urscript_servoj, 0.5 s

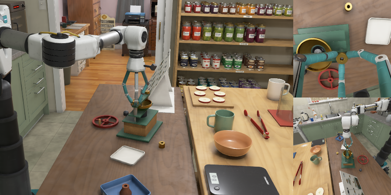R joints 83 32 -85 93 84 -92 -151, 627 -127 179, 0 0 -100, -86 -51 0, 23, tips 0 -18 199, 15 9 199, -16 8 199. Torso joints 476. Base. Camera 564 -1395 700, 8 93 -37, 100 -8 3
servoj([1.4540, 0.5672, -1.4876, 1.6213, 1.4656, -1.5984, -2.6302])
rq_move(221)
set_thumb([0.000, -0.018, 0.199])
set_index([0.015, 0.009, 0.199])
set_middle([-0.016, 0.008, 0.199])
set_torso([0.476])
set_base([0.000, 0.000, 0.0000])

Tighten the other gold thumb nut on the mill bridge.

servoj([1.4419, 0.5696, -1.4667, 1.6226, 1.4592, -1.6099, -2.0206])
rq_move(246)
set_thumb([0.000, -0.005, 0.195])
set_index([0.000, 0.000, 0.193])
set_middle([0.001, 0.001, 0.193])
set_torso([0.474])
set_base([0.000, 0.000, -0.0001])
